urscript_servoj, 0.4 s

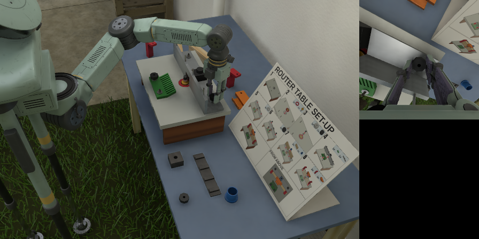R joints -48 107 81 89 73 98 -71, 762 9 170, 0 0 -100, 46 -89 0, 31. Torso joints 584. Base. Camera 344 -894 1030, 21 67 -71, 96 -29 1
servoj([-0.8345, 1.8687, 1.4214, 1.5539, 1.2727, 1.7159, -1.2372])
rq_move(188)
set_torso([0.584])
set_base([0.000, 0.000, 0.0000])

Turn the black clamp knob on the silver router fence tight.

servoj([-0.8224, 1.8126, 1.3663, 1.5564, 1.3335, 1.7729, -0.3516])
rq_move(200)
